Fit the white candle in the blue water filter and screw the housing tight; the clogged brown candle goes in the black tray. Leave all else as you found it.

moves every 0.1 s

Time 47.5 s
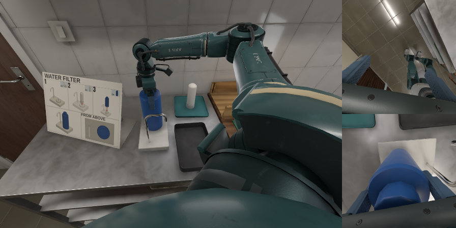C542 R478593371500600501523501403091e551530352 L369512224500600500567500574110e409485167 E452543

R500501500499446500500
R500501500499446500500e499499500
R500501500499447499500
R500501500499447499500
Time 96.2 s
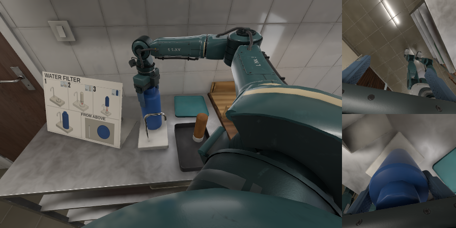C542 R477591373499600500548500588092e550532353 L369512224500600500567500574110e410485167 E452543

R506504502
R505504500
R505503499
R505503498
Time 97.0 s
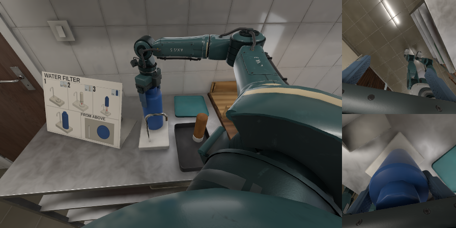C542 R479591372499600500549500587092e552532352 L369512224500600500567500574110e410485167 E452543

R501504496
hold
R502503495
R501503494
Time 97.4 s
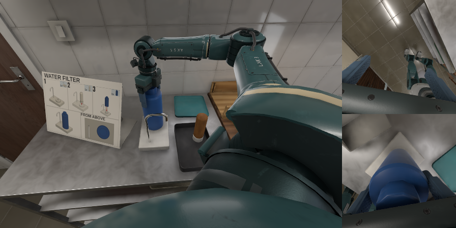C542 R479591371499600500549500587092e552532352 L369512224500600500567500574110e409485167 E452543

R500503494
R500503495
hold
R499503496
R498503495
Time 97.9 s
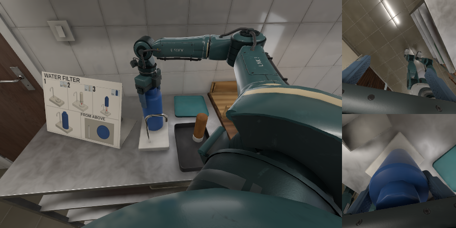C542 R479591371499600500549500587092e552533352 L369512224500600500567500574110e409485167 E452543

hold
R498503495
R497503497
hold
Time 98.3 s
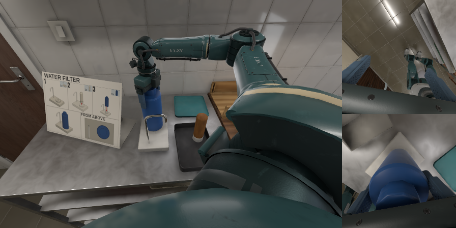C542 R479591370499600500549500587092e552532352 L369512224500600500567500574110e409485167 E452543

R497502497
hold
R495502498
hold
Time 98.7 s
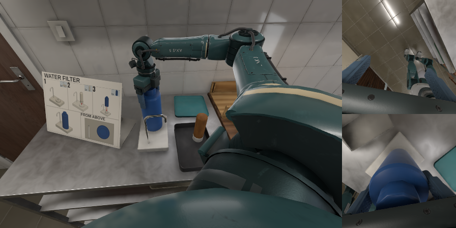C542 R478591370500600500549500587092e551532353 L369512224500600500567500574110e409485167 E452543

R496503499
R497503499
R496502500
R496502501
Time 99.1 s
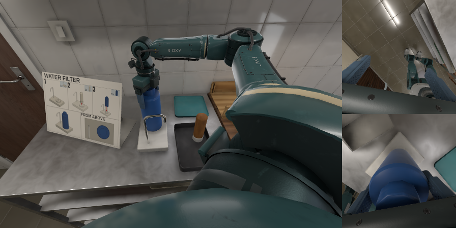C542 R477591370500600500548500587092e550532353 L369511224500600500567500574110e409485167 E452543

R496503501
R497502501
R497503502
R497502503
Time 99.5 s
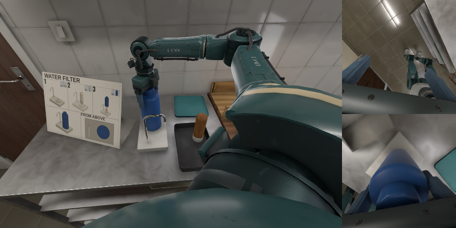C542 R477591371500600500548500588092e550532353 L369511224500600500567500574110e409485167 E452543

R498502503
R498503503
R499503504
R500502505
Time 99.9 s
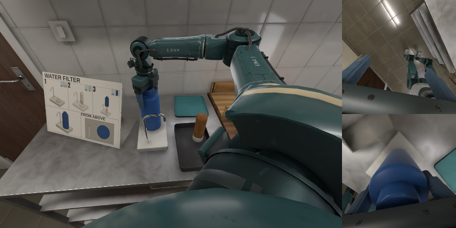C542 R476591371500600500548500588092e549532353 L369512224500600500567500574110e409485167 E452543

R500503505
R501503505
R502503504
R503503504
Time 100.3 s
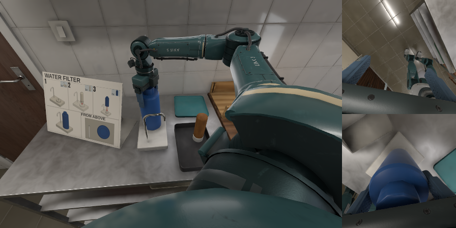C542 R476591372500600500548500588092e549533353 L369512224500600500567500574110e409485167 E452543

R503503505
R504503505
R505503504
R505504503
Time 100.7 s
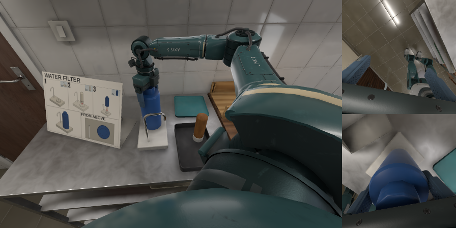C542 R477591373499600500548500588092e550533353 L369512224500600500567500574110e410485167 E452543

R505504503
R506504502
hold
R506503501
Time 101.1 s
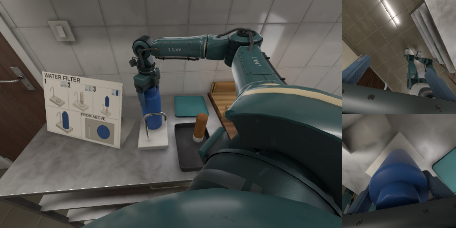C542 R478591373499600500548500587092e551533353 L369512224500600500567500574110e410485167 E452543

R506504500
hold
R504503498
hold
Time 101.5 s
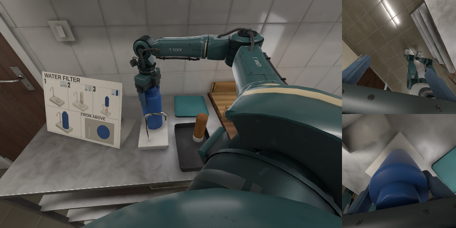C542 R478591373499600500549500587092e551533353 L369512224500600500567500574110e410485167 E452543

R505504497
hold
R504503496
hold
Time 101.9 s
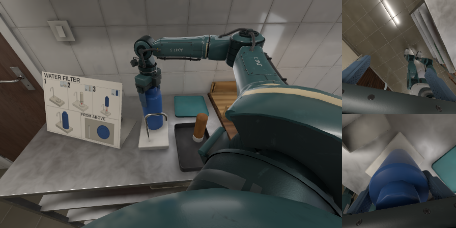C542 R479591373499600500549500587092e552533352 L369512224500600500567500574110e409485167 E452543

R503504496
hold
R503503496
R503503496
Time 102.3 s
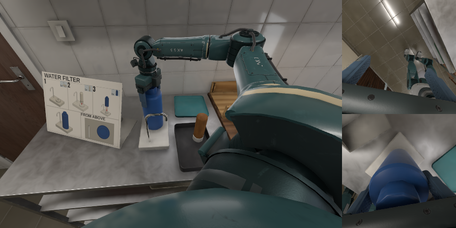C542 R479591372499600500549500587092e552533352 L369512224500600500567500574110e409485167 E452543

R503503495
hold
R501504496
R501503497
R501503496
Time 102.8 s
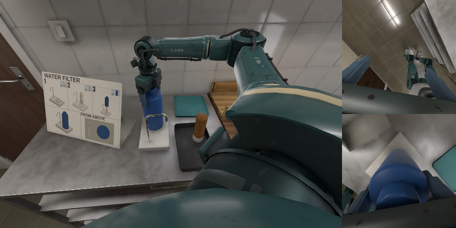C542 R479591371499600500549500587092e552533352 L369512224500600500567500574110e409485167 E452543

R500503495
hold
R500503495
R499503495
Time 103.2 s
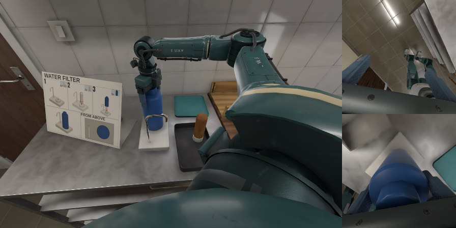C542 R479591371499600500549500587092e552533352 L369512224500600500567500574110e409485167 E452543

R498503496
R498503497
R498502497
R497502497
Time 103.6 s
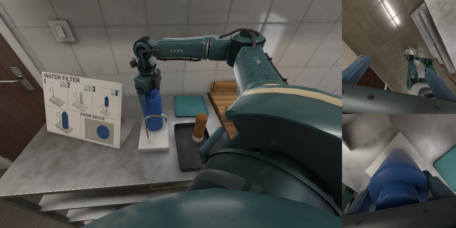C542 R479591370499600500549500587092e552533352 L369512224500600500567500574110e409485167 E452543

R496502496
R496503497
R496502498
hold
